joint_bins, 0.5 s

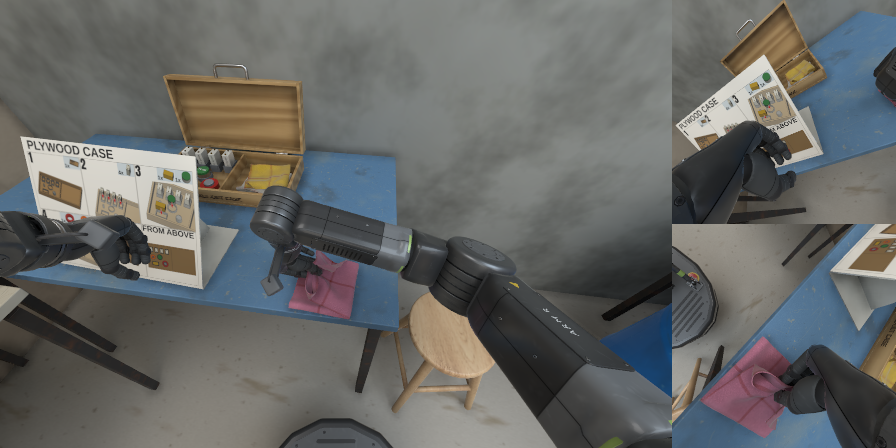R joints 70 -1 -75 85 49 -101 -10, 444 52 54, 15 -63 -77, 20 78 -60, 0, tips 14 38 125, 22 50 126, 4 50 127, -13 47 122, -28 49 109. L joints 88 91 -77 137 65 -71 54, 377 344 178, 0 0 -100, -100 -8 0, 16, tips 15 -31 124, 21 -62 125, 4 -63 125, -13 -63 121, -28 -65 109. Torso joints 250. Base. Head 0 42. Camera 114 3 559, 69 0 -73, 0 -100 0

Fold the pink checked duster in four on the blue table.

131 121 118 114 132 133 128 0 128 128 128 128 128 128 128 128 128 128 128 128 128 128 128 127 128 127 128 127 129 128 44 128 128 128 128 128 128 128 128 128 128 128 128 128 128 128 129 128 128 128 128 128
